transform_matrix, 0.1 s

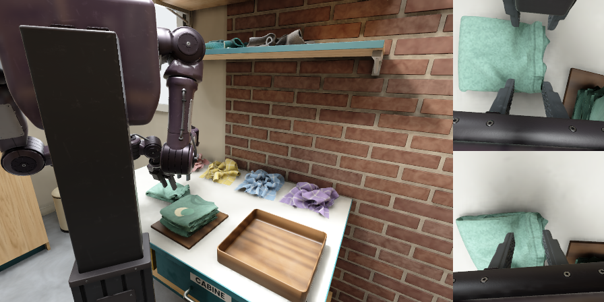R 353 -253 77, -4 5 -100, -73 -68 -1, 40. L 286 -180 76, 26 -27 -93, -73 -68 0, 40. Base. Camera -618 -91 530, 89 -34 -32, -35 -94 1
right matrix: 0.678 -0.734 -0.041 0.353 -0.733 -0.679 0.053 -0.253 -0.066 -0.005 -0.998 0.077; gripper: 0.040
left matrix: 0.628 -0.735 0.256 0.286 -0.683 -0.678 -0.271 -0.180 0.373 -0.005 -0.928 0.076; gripper: 0.040
base: 0.000 0.000 0.000

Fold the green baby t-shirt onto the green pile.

right matrix: 0.677 -0.734 -0.052 0.358 -0.733 -0.679 0.046 -0.249 -0.069 0.007 -0.998 0.077
left matrix: 0.632 -0.735 0.247 0.291 -0.680 -0.678 -0.277 -0.175 0.371 0.007 -0.929 0.076
